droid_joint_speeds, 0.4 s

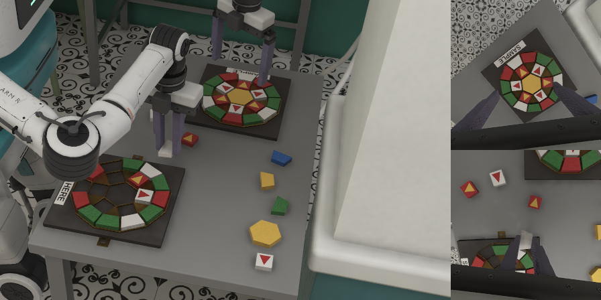R joints 75 25 -79 103 -103 97 -3, 424 -67 911, 2 1 -100, 98 -19 2, 26. L joints 98 35 -103 84 98 -83 -73, 529 200 949, 0 0 -100, 87 -50 0, 128. Torso joints 382. Base. Camera 655 -1115 1896, -8 73 -68, 98 18 8

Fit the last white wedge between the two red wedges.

[-0.13, 0.68, 0.01, 1.02, 0.03, 0.01, 0.07, 0.87, 0.00, 0.00, 0.00, 0.00, 0.00, 0.00, 0.00, 0.00, 0.000, 0.000, 0.000, 0.000]
